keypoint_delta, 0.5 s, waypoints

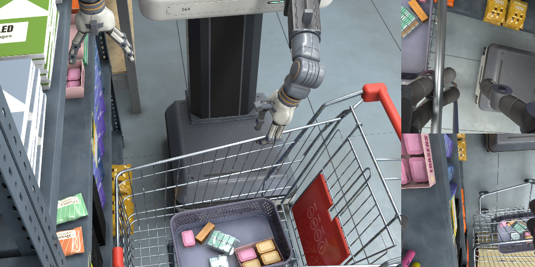R -260 884 1085, 0 100 0, 99 0 12, 126, tips 0 -75 146, 12 74 147, -12 74 147. L 152 1080 999, -37 93 7, -24 -17 96, 23, tips 0 21 145, 12 -21 147, -12 -17 146. Camera 1913, -1 73 68, 100 1 0

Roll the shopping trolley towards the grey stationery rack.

R500500499 L499500521501501496499499505t500500500i500503500m500495500
